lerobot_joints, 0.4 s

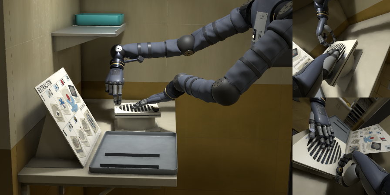R joints 56 29 -40 41 85 -81 -84, 634 -284 101, 0 0 -100, 18 98 0, 34, tips 15 22 124, 24 71 126, 7 71 125, -10 40 66, -21 39 60. L joints 44 7 -80 85 14 -49 49, 482 -162 51, 8 -19 -98, -77 61 -19, 30, tips 55 -104 75, 27 -144 97, 4 -153 102, -18 -145 97, -40 -122 85. Torso joints 779. Camera 710 1782 563, -9 -97 -21, -100 9 1
{"right_j1.pos": 55.9, "right_j2.pos": 29.3, "right_j3.pos": -39.7, "right_j4.pos": 41.2, "right_j5.pos": 85.0, "right_j6.pos": -80.9, "right_j7.pos": -84.0, "right_grip.pos": 35, "right_thumb_x.pos": 15.2, "right_thumb_y.pos": 22.4, "right_thumb_z.pos": 124.2, "right_index_x.pos": 23.7, "right_index_y.pos": 71.1, "right_index_z.pos": 125.5, "right_middle_x.pos": 6.6, "right_middle_y.pos": 71.2, "right_middle_z.pos": 125.3, "right_ring_x.pos": -9.7, "right_ring_y.pos": 40.1, "right_ring_z.pos": 65.9, "right_little_x.pos": -21.3, "right_little_y.pos": 39.0, "right_little_z.pos": 59.8, "left_j1.pos": 43.8, "left_j2.pos": 7.0, "left_j3.pos": -80.3, "left_j4.pos": 85.2, "left_j5.pos": 14.3, "left_j6.pos": -48.6, "left_j7.pos": 49.4, "left_grip.pos": 31, "left_thumb_x.pos": 55.0, "left_thumb_y.pos": -103.9, "left_thumb_z.pos": 74.5, "left_index_x.pos": 26.7, "left_index_y.pos": -143.8, "left_index_z.pos": 96.8, "left_middle_x.pos": 4.5, "left_middle_y.pos": -153.1, "left_middle_z.pos": 101.9, "left_ring_x.pos": -17.8, "left_ring_y.pos": -145.0, "left_ring_z.pos": 97.4, "left_little_x.pos": -39.6, "left_little_y.pos": -122.5, "left_little_z.pos": 85.4, "t1.pos": 779.3}

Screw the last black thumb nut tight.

{"right_j1.pos": 56.4, "right_j2.pos": 28.9, "right_j3.pos": -39.9, "right_j4.pos": 40.2, "right_j5.pos": 84.8, "right_j6.pos": -81.1, "right_j7.pos": -84.6, "right_grip.pos": 31, "right_thumb_x.pos": 15.2, "right_thumb_y.pos": 25.4, "right_thumb_z.pos": 124.2, "right_index_x.pos": 23.7, "right_index_y.pos": 67.1, "right_index_z.pos": 125.5, "right_middle_x.pos": 6.6, "right_middle_y.pos": 67.1, "right_middle_z.pos": 125.3, "right_ring_x.pos": -9.8, "right_ring_y.pos": 40.4, "right_ring_z.pos": 65.2, "right_little_x.pos": -21.2, "right_little_y.pos": 39.0, "right_little_z.pos": 59.8, "left_j1.pos": 44.4, "left_j2.pos": 6.6, "left_j3.pos": -80.7, "left_j4.pos": 83.7, "left_j5.pos": 17.6, "left_j6.pos": -49.0, "left_j7.pos": 48.4, "left_grip.pos": 29, "left_thumb_x.pos": 55.0, "left_thumb_y.pos": -103.4, "left_thumb_z.pos": 75.2, "left_index_x.pos": 26.8, "left_index_y.pos": -144.1, "left_index_z.pos": 96.4, "left_middle_x.pos": 5.2, "left_middle_y.pos": -147.8, "left_middle_z.pos": 107.9, "left_ring_x.pos": -18.3, "left_ring_y.pos": -134.3, "left_ring_z.pos": 108.2, "left_little_x.pos": -39.6, "left_little_y.pos": -121.8, "left_little_z.pos": 85.8, "t1.pos": 778.9}
